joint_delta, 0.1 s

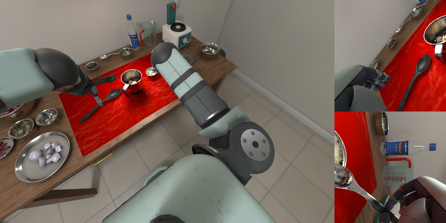R joints 103 0 -32 59 0 4 -6, 709 -442 108, 16 -58 -80, 99 6 16, 1, tips 15 27 91, 16 45 92, 5 38 53, -9 37 47. L joints 137 5 62 103 62 -4 7, 504 -1 260, 0 0 -100, -100 0 0, 81, tips 13 10 103, 18 -89 104, 3 -89 105, -11 -90 102. Torso joints 685. Camera 110 -43 642, 40 -30 -86, -60 -80 0

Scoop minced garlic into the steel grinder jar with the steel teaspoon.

R476434495532622524529499t500505498i500497498m500500500r500500500
